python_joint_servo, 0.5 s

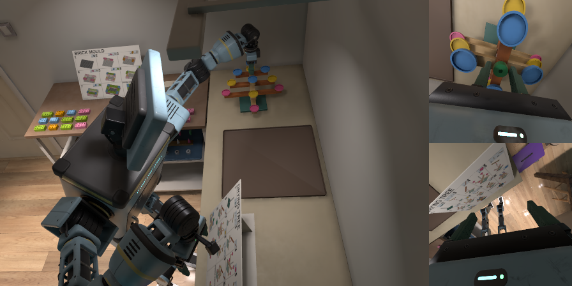R joints 143 43 -88 105 -63 105 -114, 431 -199 403, 0 0 -100, 0 -100 0, 110. L joints -15 83 64 50 -112 106 157, 231 831 235, -2 1 -100, -43 90 2, 39. Torso joints 434. Base. Camera 727 -471 1274, -35 56 -75, 91 39 -12
right.servo_j([2.487, 0.744, -1.531, 1.825, -1.104, 1.834, -1.990])
right.gripper.move(0.110)
left.servo_j([-0.264, 1.457, 1.121, 0.864, -1.959, 1.846, 2.733])
left.gripper.move(0.039)
torso.move(0.434)
base.move(0.000, 0.000, 0.000)

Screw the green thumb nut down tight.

left.servo_j([-0.263, 1.458, 1.118, 0.861, -1.958, 1.846, 2.753])
left.gripper.move(0.022)
